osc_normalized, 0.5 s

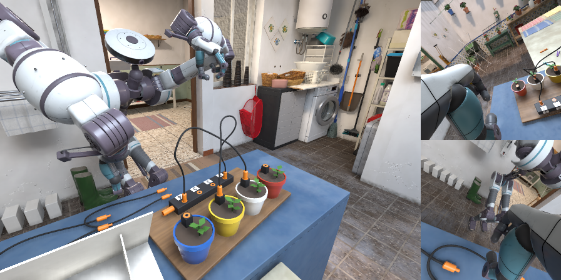R 629 -463 67, 3 3 -100, -86 50 -1, 10, tips 24 37 133, 26 80 135, 9 55 93. L 718 -57 360, 18 0 -98, -98 0 -18, 16, tips 24 -32 133, 26 -84 136, 9 -54 93. Base. Camera 1166 -745 455, -51 76 -39, 83 56 0

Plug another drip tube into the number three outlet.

[-0.059, -0.035, -0.205, -0.043, 0.026, 0.057, 0.84, 0.000, 0.000, 0.000, 0.000, 0.000, 0.000, 0.000, 0.000, 0.000, 0.000, 0.000, 0.000, 0.000, 0.000, 0.000, 0.72, 0.000, 0.000, 0.000, 0.000, 0.000, 0.000, 0.000, 0.000, 0.000, 0.000, 0.000, 0.000]
